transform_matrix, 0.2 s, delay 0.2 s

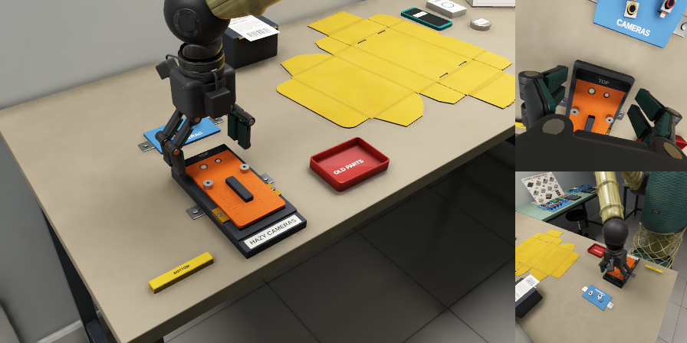R 796 88 44, -1 0 -100, 13 -99 0, 105. Base. Camera 205 328 536, 67 -37 -64, -48 -88 1
matrix: 0.992 0.130 -0.008 0.796 0.130 -0.992 -0.003 0.088 -0.008 0.002 -1.000 0.044; gripper: 0.105
base: 0.000 0.000 0.000

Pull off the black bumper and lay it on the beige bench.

matrix: 0.992 0.125 -0.002 0.795 0.125 -0.992 -0.004 0.089 -0.003 0.003 -1.000 0.033
